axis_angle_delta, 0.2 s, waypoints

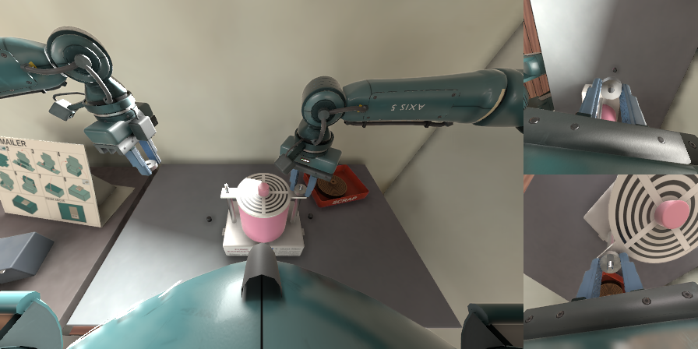R 381 -96 231, -1 0 -100, 50 86 -1, 28. L 403 254 288, 0 0 -100, 99 -14 0, 28. Base. Head 0 46. Camera 110 -1 557, 70 0 -72, 0 -100 0

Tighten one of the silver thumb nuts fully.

right position: -0.1 0.3 0.0; rotation: -0.02 0.00 -1.00 29.0; gripper: 0.1
left position: 0.0 0.1 0.0; rotation: -0.91 -0.41 -0.03 0.1; gripper: 0.1
base: 0.0 0.0 0.0
